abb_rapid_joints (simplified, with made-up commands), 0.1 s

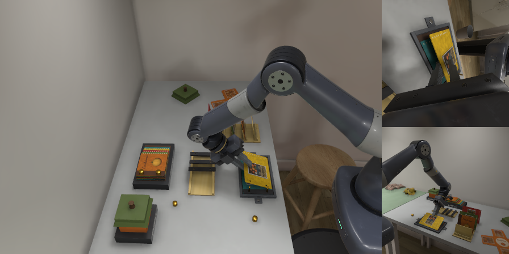R joints 12 66 67 -12 89 77, 440 -128 55, -69 -6 -72, -72 -7 69, 18. Torso joints 521. Base. Camera 475 604 869, 15 -74 -66, -99 -16 -5
MoveAbsJ [12.2,66.4,67.1,-11.9,89.1,77.4], v10, fine, tool0;
g_MoveTo 18.4;
Set_torso [521.2];
Set_base [0.0,0.0,0.0];

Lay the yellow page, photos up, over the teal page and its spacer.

MoveAbsJ [12.0,68.7,65.5,-11.8,88.3,77.7], v150, fine, tool0;
